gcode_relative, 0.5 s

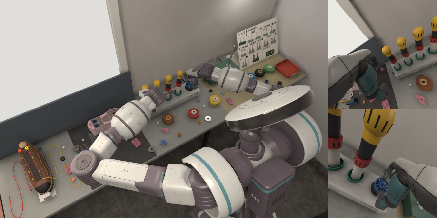R 787 -286 96, 1 0 -100, 100 0 1, 30, tips 24 24 135, 25 93 137, 9 55 80. L 658 122 263, 0 0 -100, -100 -10 0, 35, tips 24 -20 139, 23 -96 141, 9 -54 93. Base. Camera -110 476 1403, 50 -30 -81, -51 -86 1

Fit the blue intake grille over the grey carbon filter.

T1 G91 G1 X-1.3 Y-1.3 Z-17.3 A2.0 B-0.7 C0.0 S15.4
T2 G91 G1 X0.0 Y0.0 Z0.0 A0.0 B0.0 C0.0 S35.0
